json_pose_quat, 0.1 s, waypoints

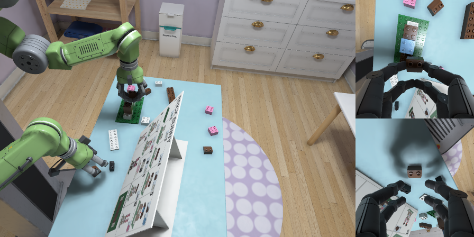R 220 -67 778, 30 25 -92, -65 76 0, 39, tips 18 -27 147, 18 28 146, -18 27 146, -18 -27 146. L 352 169 841, 0 0 -100, 100 -3 0, 24, tips 18 20 145, 18 -21 146, -18 -5 141, -18 5 141. Base. Camera 389 -518 1498, 14 64 -75, 99 -14 7
{"right": {"position": [0.220, -0.067, 0.778], "rotation": [0.188, -0.341, 0.918, 0.068], "gripper": 0.039, "thumb": [0.018, -0.027, 0.147], "index": [0.018, 0.028, 0.146], "middle": [-0.018, 0.027, 0.146], "ring": [-0.018, -0.027, 0.146]}, "left": {"position": [0.352, 0.169, 0.841], "rotation": [0.000, -0.716, -0.698, -0.002], "gripper": 0.024, "thumb": [0.018, 0.020, 0.145], "index": [0.018, -0.021, 0.146], "middle": [-0.018, -0.005, 0.141], "ring": [-0.018, 0.005, 0.141]}, "base": [0.000, 0.000, 0.000]}

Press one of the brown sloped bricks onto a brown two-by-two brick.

{"right": {"position": [0.220, -0.067, 0.779], "gripper": 0.038, "index": [0.018, 0.027, 0.146]}, "left": {"position": [0.326, 0.167, 0.829], "rotation": [0.000, -0.770, -0.638, -0.001], "gripper": 0.010, "thumb": [0.018, -0.013, 0.128], "index": [0.018, 0.026, 0.116], "middle": [-0.018, 0.025, 0.119], "ring": [-0.018, -0.025, 0.120]}}
